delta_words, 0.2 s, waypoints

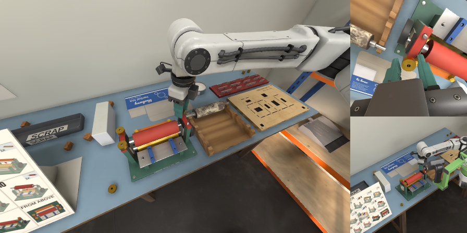R 23 316 296, 0 100 0, -48 0 -88, 34. Base. Head -25 50. Camera 477, 0 76 64, 100 0 0

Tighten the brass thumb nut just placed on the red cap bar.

R right 0 ccw 11 close 34 B500500500
